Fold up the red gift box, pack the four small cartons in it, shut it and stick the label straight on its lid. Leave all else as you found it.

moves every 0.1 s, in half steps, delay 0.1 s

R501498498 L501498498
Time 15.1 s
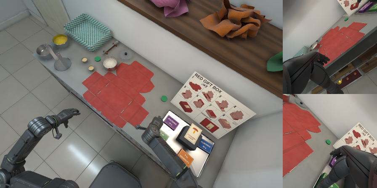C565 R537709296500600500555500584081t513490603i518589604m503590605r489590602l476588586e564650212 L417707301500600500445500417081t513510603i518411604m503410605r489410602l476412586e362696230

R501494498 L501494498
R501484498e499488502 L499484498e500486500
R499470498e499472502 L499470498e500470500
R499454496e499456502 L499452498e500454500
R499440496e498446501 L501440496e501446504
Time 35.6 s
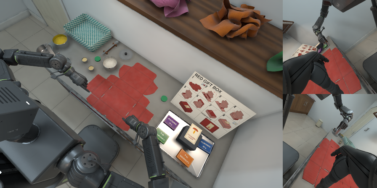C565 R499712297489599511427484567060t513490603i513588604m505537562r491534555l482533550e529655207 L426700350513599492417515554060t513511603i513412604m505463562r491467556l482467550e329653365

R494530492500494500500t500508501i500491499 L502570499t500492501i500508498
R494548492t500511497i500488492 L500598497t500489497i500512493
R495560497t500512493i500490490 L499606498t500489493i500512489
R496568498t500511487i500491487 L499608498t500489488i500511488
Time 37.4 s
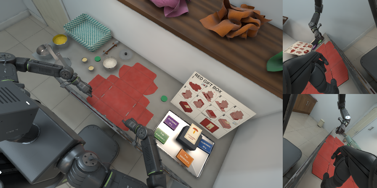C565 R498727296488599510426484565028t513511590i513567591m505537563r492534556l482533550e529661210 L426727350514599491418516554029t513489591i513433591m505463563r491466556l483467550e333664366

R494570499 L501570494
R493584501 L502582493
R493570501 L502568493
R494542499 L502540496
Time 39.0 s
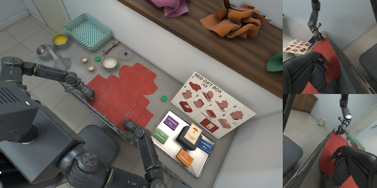C565 R496740298489599510426485565030t513510591i513567591m505537563r492534556l482533550e529668215 L429740348513599492417515554030t513491591i513433591m505463563r491466556l483467550e337672366

R494484502 L503484495t501498500
R494476502t500502499 L503476495
R493470501 L504470492t500497499
R490466503t500504498 L505464491t500496498
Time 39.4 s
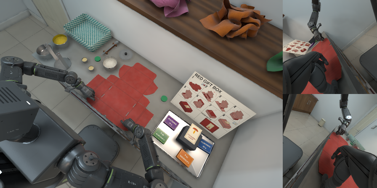C565 R495737298488599510425485565031t513508592i513567591m505537563r492534556l482533550e529667214 L429737348513599492417516554031t514492592i513433591m505463563r491466556l483467550e337670366

R487460505t500504498 L510460490
R481454512t500505498 L515454486t499495498
R477452516t499505498 L521452481t499495498
R470456521t499506498 L527456476t499494498
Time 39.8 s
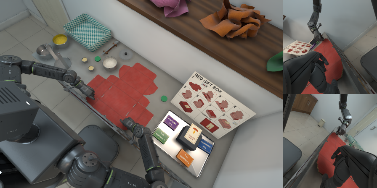C565 R493730299489599510425485565030t513509591i513567591m505537563r492534556l482533550e529665214 L431730347513599492417515554030t514491591i513433591m505463563r491466556l483467550e337669367

R469462522t499505498 L528462478t499495498
R485470510t499505498 L514472489
R506484495502500503500 L494484505t499497499
R529512475509500511500 L470510521493500491500
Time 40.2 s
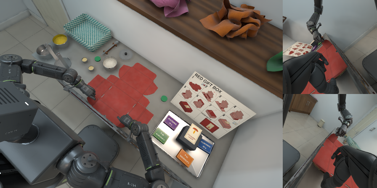C565 R491725302489599510425485565025t513514590i513567591m505537563r492534556l482533550e530664215 L434725344513599492417516554026t513486590i513433591m505463563r491466556l483467550e338668368

R540540464515500519500t500497501 L454538529487500480500t500502501
R539568465520500522500 L455568527483498475500t501503501
R530578477519502521500 L467580523485498474500
R519562488514502515500 L482562516491498482500
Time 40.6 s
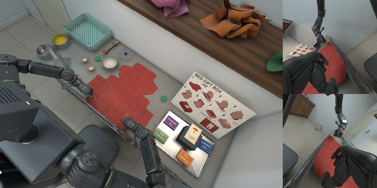C565 R496732297478596518427472563027t513512590i513567591m505537563r492534556l482533550e528665210 L428731348523596484420528553027t513487590i513433591m505463563r491466556l483467550e332668364

Lt500501500
R500510497504500502500t501499500
L499502498
Rt500499500
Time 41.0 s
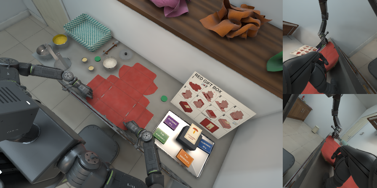C565 R498738296474594522429466562028t513512590i513567591m505537563r492534556l482533550e527668210 L427737350529594482421534551028t513489590i513433591m505463563r491466556l483467550e332670363

R499500498
hold
R491494505 L507494489
R474484515 L522484476e513500510
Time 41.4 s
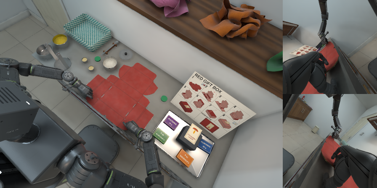C565 R497737297474594523429466562028t513511590i513567591m505537563r492534556l482533550e527668210 L427737349529594482421534551028t513489590i513433591m505463563r491466556l483467550e332671363

R461470525498498497500 L534470466501500502500e521496517
R457454529494498492500 L540454464503500508500e524492522
R450446534491500489500 L546444462507500512500e532492525
R441444541490500487500 L556444454508500514500
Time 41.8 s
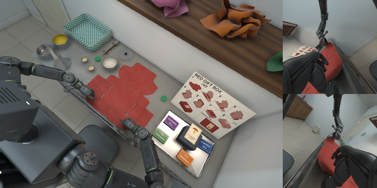C565 R490730302478596519427471562029t513511590i513567591m505537563r492534556l482533550e528667213 L434730343524596484420529552028t513489590i513433591m505463563r491466556l483467550e336670366

R431454549491500489500 L566454448509500511500
R427470552 L572470446
R429490553500502500500e508534565 L571488447500498500500
R436506548505502506500 L565504450495498494500t499500500
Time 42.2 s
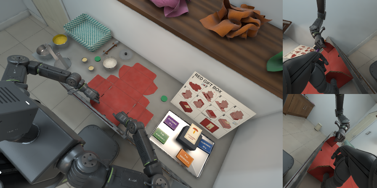C565 R480726309482597516426476563029t513511591i513567591m505537563r492534556l482533550e530670222 L444726336521597487419525553029t513489590i513433591m505463563r491466556l483467550e347674370

R449522535509500511500t500501500 L548522460493500488500
R469538519511500514500 L527538476490500485500
R487546505511500511500 L510546490492500486500
R497544500509500508500 L500546497494500489500
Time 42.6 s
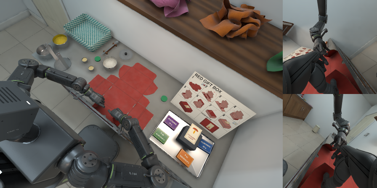C565 R473731314475595521428467562028t513512591i513567591m505537563r492534556l482533550e529676227 L451731331527595482421533551029t512489590i513433591m505463563r491466556l483467550e351681369

R499536498506500505500 L499536498497500492500
R497526500 L499526498
R497516500t501499500 L499516498t501500500
R497508500 L499508498
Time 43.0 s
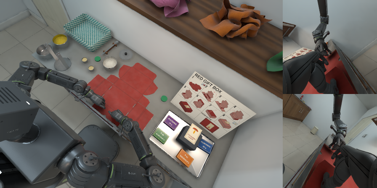C565 R473736314473593523429464561027t513512590i513567591m505537563r492534556l482533550e528679226 L451736331530593481422536551028t512489590i513433591m505463563r491466556l483467550e351683368

R499494498499500498500 L499496498501500502500
R500478497496500495500 L499478498504500505500
R502460496491500492500t500499500 L496460501507500509500
R507444492489500489500 L491444505508500514500e502468519
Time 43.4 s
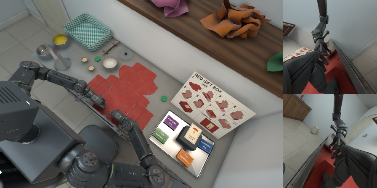C565 R473733314475594521428467561028t513511590i513567591m505537563r492534556l482533550e529678227 L451733331528594482421533552028t513489590i513433591m505463563r491466556l483467550e351682368

R519444485485500484500 L478444514512500519500
R536458472483500478500 L463458527516500523500
R538476470483500478500 L459476529516500523500
R526490478
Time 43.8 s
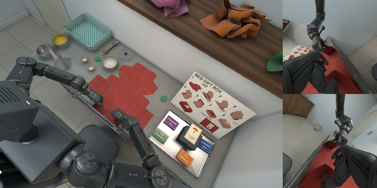C565 R478726310485598513425481564029t513511591i513567591m505537563r492534556l482533550e531671225 L446726335517598490418520554028t513489590i513433591m505463563r491466556l483467550e350675371

L486496508
hold
hold
hold
R502500496502500499500t500505500i500495500 L502458499500498500500t500505503i499494504
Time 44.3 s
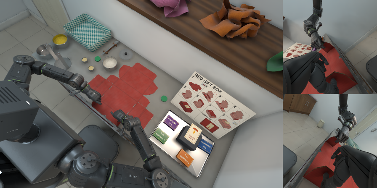C565 R480726309488599510425484564029t513511591i513567591m505537563r492534556l482533550e531670225 L444726336514599492417516554028t513489590i513433591m505463563r491466556l483467550e349674371

R504500492502500496500 L508424501500494500500t499510509i499489511
R505500491503500495500 L528422506501482504500t500513513i500484513
R506500488505498494500t500503500i500495500 L549448510502470506500t501515510i501485508
R506502488505498494500i501495500 L565476515502462506500t501513504i501491502
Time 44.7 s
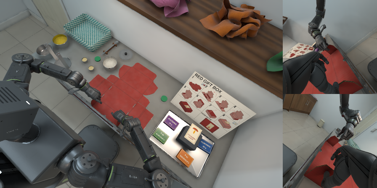C565 R481726308490599512425485564022t513515591i514563591m505537563r492534556l482533550e531669223 L446716337513599493414515549047t513500601i512417604m505463563r491466556l483467550e352672373

R507502489505498494500t501502500i501495500 L572492517502458506500t500507500i500496499
R504500489505498494500t501502500i501495500 L572500517503456508500t499504500
R504500489505500494500t500503500i500495500 L574506516503456508500
R504500489505500494500t500504500i500495500 L578522512503456508500
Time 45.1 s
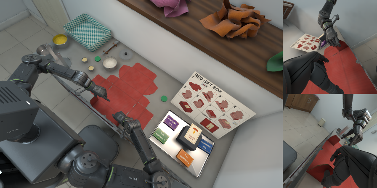C565 R482726306494599514423486563016t514518591i515556591m505537563r492534556l482533550e531668221 L458714340509600496404510528059t513510603i513414605m505463563r491466556l483467550e364678374

R506502488503500495500t500504500i500495500 L583544506503456508500i500497499
R504502489505498494500t501504500i501495500 L586566499502458509500
R504500489505498494500t501504500i501495500 L585582492502462509500
R504500489505498494500t501504500i501495500 L583590489502466509500
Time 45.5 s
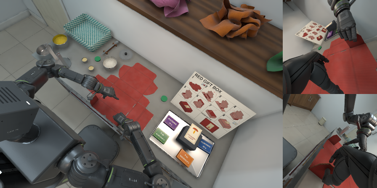C565 R483727305497598517423487562009t514522591i515551592m505537563r492534556l482533550e531667218 L472722341505600499400505503060t513510603i513412604m505463563r491466556l483467550e380687370

R504500489504498492500t500504500i500495500 L576592487502470506500e581550452
R504502489t500504500i500495500 L553580489501478504500
R504502489503500495500t500504500i501495500 L526564495
Rt500504500 L506540498
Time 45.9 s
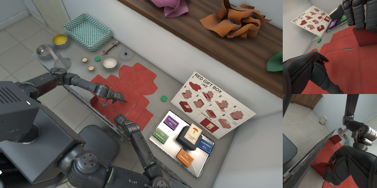C565 R484727303500598519422488561002t515527591i516545592m505537563r492534556l482533550e530665216 L484736340500600499401500487061t513511603i513412604m505463563r491466556l483467550e390694364

R499500496502500496500t500504500i500498500
Rt500501499i500499499m500500499r500500499
Rt501504497i501496497m500500498r500500498l500500499
Rt501508495i501493495m500500497l500500498 Lt501498501
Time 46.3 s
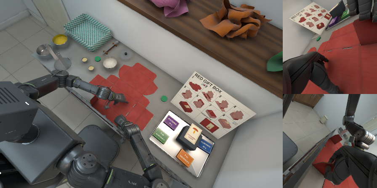C565 R485727302502598520421489561000t514529591i516542592m505537563r492534556l482533550e530665216 L485738339501600500401500486062t512512603i512411604m505463563r491466556l483467550e391694363

R498498501t501510494i501492494r500500497 Li501499500
Rt502511495i501491494m500500497l501500498
R498496501r500500498l501500498 Lt502497501
R502492509m500500497r500500498
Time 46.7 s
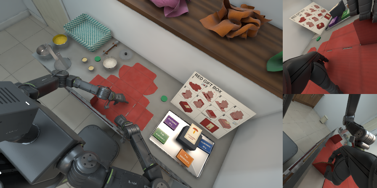C565 R485727302502598520421489561000t514529590i517541591m505537560r492534553l482533547e530665216 L485738339501600500401501486062t512512603i512411604m505463563r491466556l483467550e391695363

R508486517r500500498l500500498 Lt502497501i502499500
R515480526m500500497r500500498l500500498
R523478536
R533480545m500500498r500500498l500501498 Lt502496501
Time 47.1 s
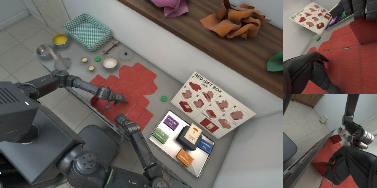C565 R486725305502598520421489561000t515529591i516541591m505538557r492534550l482533545e531665218 L485738339500600500401500486062t512512603i513411604m505463563r491466556l483467550e391694363

R539484553m500500498r500501498
R543492558
R544504560t500511495m500500498l500501499e509510547
R543516558 Li501501501
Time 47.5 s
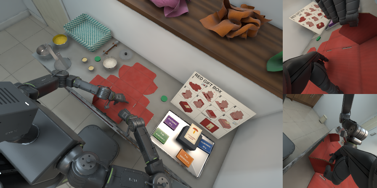C565 R492723313502598520421489561000t516529590i516541591m505538554r492534548l482534544e532667224 L485738339500600500401500486062t512511603i513410603m505463563r491466556l483467550e391694363

R539524553m500500498r500501499
R534532547
R527534537 Lt502496501i501502501
R518528526
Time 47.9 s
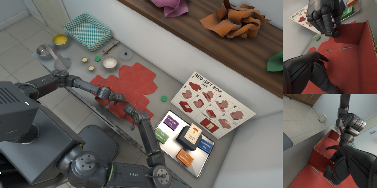C565 R499727322502598520421489561000t516530591i516541591m506538553r492535548l482535543e532670231 L485738340500600500401500486062t512511603i513410603m505463563r491466556l483467550e391694363

R512518516
R506510508 Li502503501
hold
Rt498510494r499501499l500501500 Lt503496500
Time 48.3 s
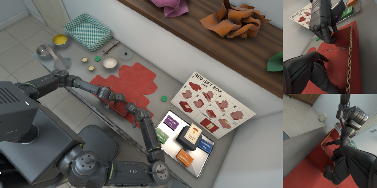C565 R501730324502598520421489561000t516530591i516541591m506538552r492535548l482535543e532671233 L485738340500600500401500486061t513510603i513410603m505463563r491466556l483467550e391694363

hold
Li501504502
Lt504496501
Lt503496501i501505502
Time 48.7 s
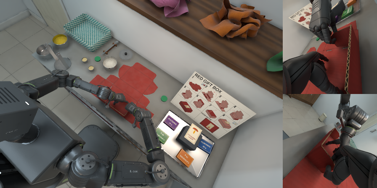C565 R501730325503598520421489561000t515530591i516541591m506538552r491536547l482535543e532671233 L484738340500600500401500486062t513510602i513409603m505463563r491466556l483467550e391694363

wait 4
Li501505502
L496514498502500499500
hold
hold
hold
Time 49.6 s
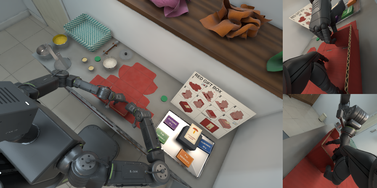C565 R501730325503598520421489561000t515530591i516541591m506538552r491536547l482536543e532671233 L485738340500600500401500486061t513511602i513411604m505463563r491466556l483467550e391694363

Lt502495501i501505502
hold
hold
hold
hold
Li501506502
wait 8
Li500506502
hold
Li500507502
hold
Rt497510495i502490493 L496514498
hold
Li501507502
hold
hold
hold
hold
Li502508502
Li502509503
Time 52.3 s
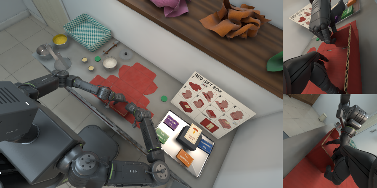C565 R501730325503598520421489561000t515530591i516541591m505538552r491536547l482536543e532671233 L485738340500600500401500486061t513511602i513411604m505463563r491466556l483467550e391694363

Li502510503
Li502511503
Li502512503
Li501512503
Li501513503
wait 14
R501496502500498500500t499505498i501495497 Lt501491502i500512500
R502492499t501500500i500499500 Lt501486497i500516491
R497484492t500499500i500501500 Lt500480489i500517489
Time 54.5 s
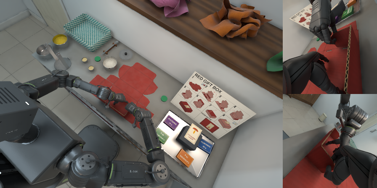C565 R501729324502598520421489560000t515529591i516541591m505538552r491536547l482536543e532671233 L484738339500600500401500486052t512508602i513423601m505463563r491466556l483467550e391695363

R490478485500498500500t500498500i500502501 L494508502500502500500i501515489
R483476478t500498500i500503501 L487470510499510496500t501486491i500503494
R479468473t500497500i500503501 L478420520499520493500t501495495i500502497
R487436474500500503500t499492500i498512500m500498503r500499503l500498502 L467382526500528490500t501491499i501508499m500500498r500500499l500500499
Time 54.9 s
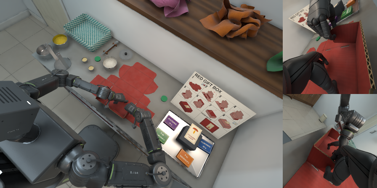C565 R499726322502598520421489560001t515527591i516544592m505538552r491536547l482536543e533669230 L483734341501600500400501490031t513490592i513431592m505463563r491466556l483467550e389692366

R507410479498500504500t499488500i498516499m500499505l500499502 L459372529500532490500t500501500i500501500m500500499l499500500
R550422476495502509500t498484501i497519499m500501506r500498506l501498505 L448380541500536490500t500497500i501505499l500500499
R591456470488504514500i498515499m500501506r500500504l500499502 L432398553500538490500t499503499i499497500m500500501l500500501
R620496462486506518500t498493500m500500505r500500503l501498503 L415430569498540491500t500501499r500500501
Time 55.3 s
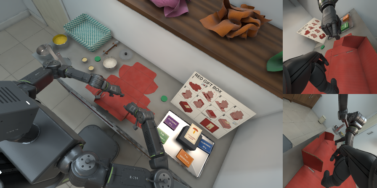C565 R505714318498598518422488561026t513512592i514563591m506537558r491534552l482533547e533663225 L476714347507600499401507510025t513487591i514436591m505463562r492466555l482467550e379681374

R625522458486506518500t499499499m500499504r500500502l501499502 L400460580498540491500
R614556461490506516500 L390482586497540492500
R595584466493504511500r500500502e497522512 L386494589497538492500i500499500
R573606473r500500501l500500501 L388502590498538494500
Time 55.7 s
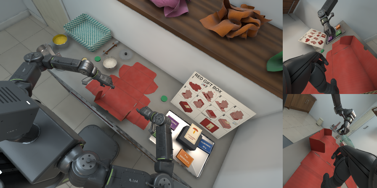C565 R525721311489599511425484564029t512511591i513567591m505536562r491534554l483532549e533664223 L459709361511599496406512532028t513489591i513433591m505463563r492466556l482467551e359671376

R554612478 L389512589498536494500
R531600488r500499501 L394532582498532494500
R511578494499500498500l500501501 L399554576498524494500
R500548500 L412580566498516497500
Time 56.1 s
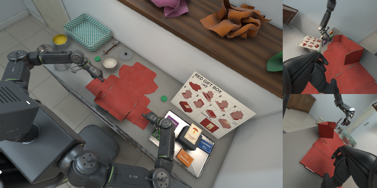C565 R532739309487599511426483565029t512511591i513568591m505536562r491534556l482533550e531671227 L440715376514599492415516549029t513489591i513432591m505463563r492466556l482467551e346667372

R497522500 L425598556
L436608545e490522487
L449608535
Rt501500500 L467592523
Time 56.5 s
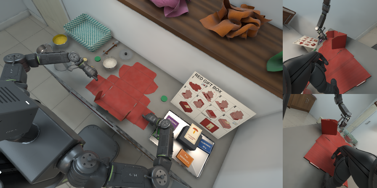C565 R532740309488599510426484565028t512511591i513568591m505536562r491533556l482533550e531672228 L430731383514599491416517551029t513489591i513432591m505463563r492466556l482467551e343671370

L485570510
L496542501
hold
hold
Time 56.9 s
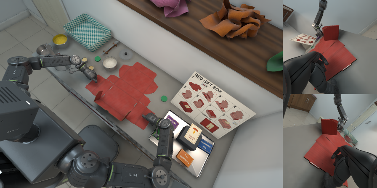C565 R532740309488599510426485565028t513511590i513568591m505536562r491533556l482533550e531672228 L428740385514599491416516551029t513489591i513432591m505463563r492466556l482467551e344674369

L499502498
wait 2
R498502507 L509500493500498500500
R498500514500498500500t501499500 L519500488
R495500516 L522500486
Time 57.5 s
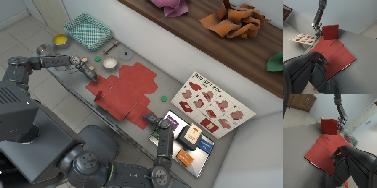C565 R532740309489599510425485565028t513511590i513568591m505536562r491533556l482533550e531672229 L429740384513599492415516551029t513489591i513432591m505463563r492466556l482467551e345675369

R494500512 L517498489
hold
R494500502t499500500
R496494501 L503492495
